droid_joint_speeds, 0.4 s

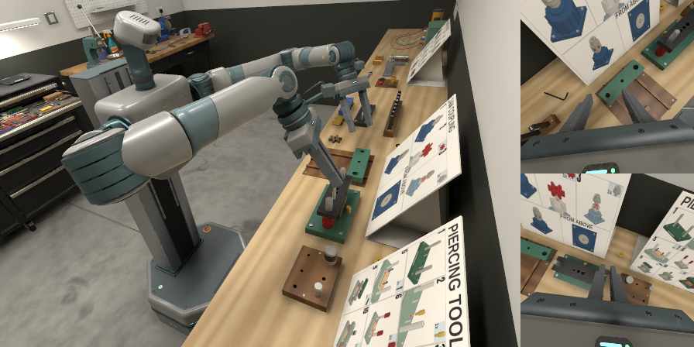R joints 114 31 -96 100 -95 76 59, 707 -100 206, 50 10 -86, 21 -98 1, 12. L joints 93 59 -78 99 -88 75 5, 693 327 129, 40 -29 -87, -59 -81 0, 70. Torso joints 595. Base. Camera 815 -636 629, -41 70 -59, 89 44 -10

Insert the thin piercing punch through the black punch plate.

[-0.09, -0.29, 0.00, -0.05, -0.05, -0.14, 0.00, 1.00, 0.00, 0.00, 0.00, 0.00, 0.00, 0.00, 0.00, 0.45, 0.000, 0.000, 0.000, 0.000]
